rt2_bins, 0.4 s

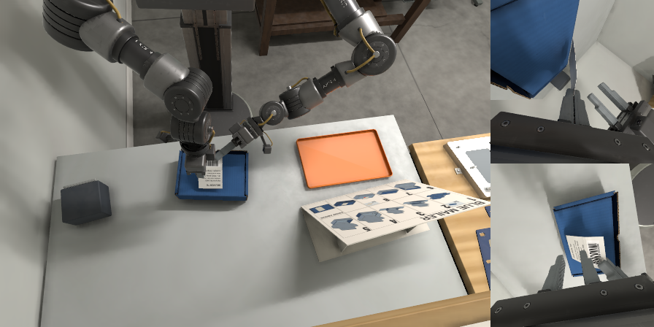R 604 16 204, 12 -1 -99, -99 3 -12, 28. L 548 63 164, 53 -78 -33, 50 -2 86, 0. Base. Camera 854 106 910, -35 5 -94, 2 100 4

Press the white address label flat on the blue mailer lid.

0 138 132 122 128 128 128 191 128 128 128 128 128 128 255 128 128 128
